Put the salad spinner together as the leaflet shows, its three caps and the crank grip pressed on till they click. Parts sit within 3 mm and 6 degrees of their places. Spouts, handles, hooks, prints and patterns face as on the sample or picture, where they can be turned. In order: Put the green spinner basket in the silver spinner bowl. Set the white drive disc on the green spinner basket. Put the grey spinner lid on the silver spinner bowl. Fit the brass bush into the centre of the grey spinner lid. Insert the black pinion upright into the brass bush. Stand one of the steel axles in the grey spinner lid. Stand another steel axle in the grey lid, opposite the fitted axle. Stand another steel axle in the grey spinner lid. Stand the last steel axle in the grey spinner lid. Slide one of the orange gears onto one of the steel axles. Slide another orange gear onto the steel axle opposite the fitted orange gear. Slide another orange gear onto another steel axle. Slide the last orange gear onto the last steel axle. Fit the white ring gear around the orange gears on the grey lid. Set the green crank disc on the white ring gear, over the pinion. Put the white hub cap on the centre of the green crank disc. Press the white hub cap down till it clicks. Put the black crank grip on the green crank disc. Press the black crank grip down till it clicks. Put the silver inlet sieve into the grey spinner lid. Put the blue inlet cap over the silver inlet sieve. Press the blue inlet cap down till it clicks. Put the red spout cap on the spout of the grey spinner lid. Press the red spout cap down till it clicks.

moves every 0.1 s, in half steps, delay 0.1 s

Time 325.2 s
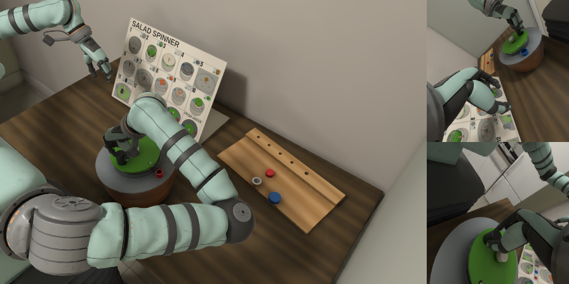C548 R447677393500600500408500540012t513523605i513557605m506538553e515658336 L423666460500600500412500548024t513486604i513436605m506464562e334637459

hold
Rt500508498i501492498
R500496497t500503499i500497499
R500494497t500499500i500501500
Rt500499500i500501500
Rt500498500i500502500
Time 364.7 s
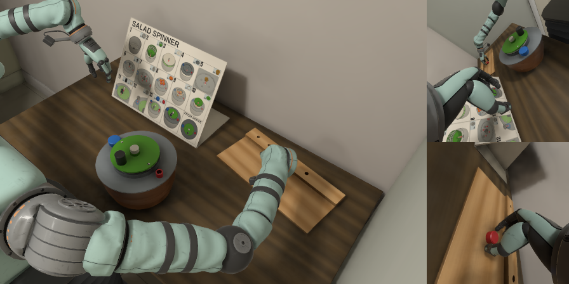C548 R551717414525597505479500598023t512515604i513563606m505537562e515666324 L423666460500600500412500548024t513486604i513436605m506464562e334637459

Rt500503500i500496500
Rt500505500i500494500
Ri500494500
Rt500505500i500494500
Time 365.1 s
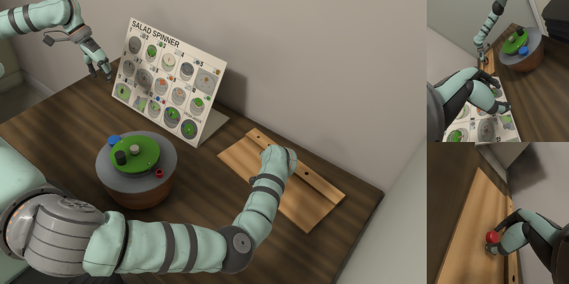C548 R551717414525597505479500598018t512518604i513559606m505537562e515666324 L423666460500600500412500548024t513486604i513436605m506464562e334637459

Ri500494500
Rt500504500i500494500
Rt501502500i501496499
Rt501507498i501493497m500500498
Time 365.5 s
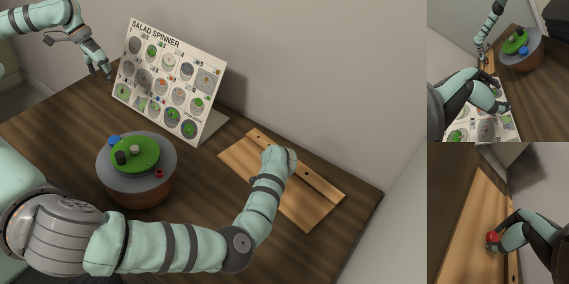C548 R551717414525597505479500598013t512520605i512555606m505537562e515666324 L423666460500600500412500548024t513486604i513436605m506464562e334637459

Rt501511497i502489496m500500497
Ri501490497
Rt501512497m500500497
hold
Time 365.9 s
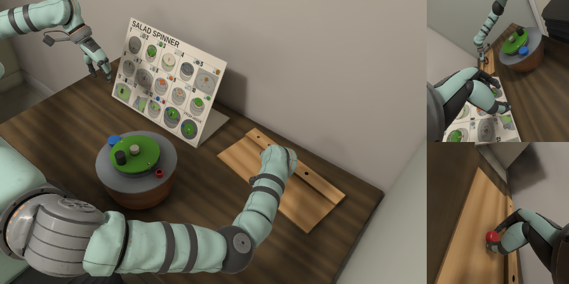C548 R551717414525597505480500598012t513521604i513554605m506537559e515666324 L423666460500600500412500548024t513486604i513436605m506464562e334637459

Rt501511498i502489497m500500497
hold
hold
R493472496500490500500m500500498
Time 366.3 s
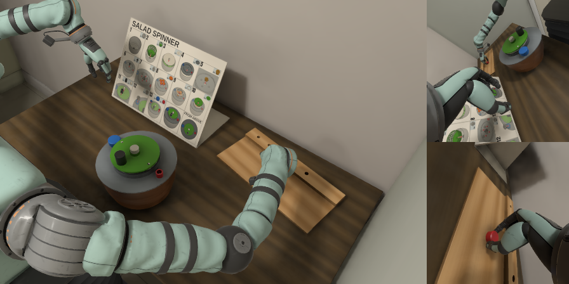C548 R551717414525597505479500598012t513521604i513554605m506537556e515666324 L423666460500600500412500548024t513486604i513436605m506464562e334637459

R482450493500480500500
R461450485500472500500
R440458478500466500500m500501498
R427462474500464500500
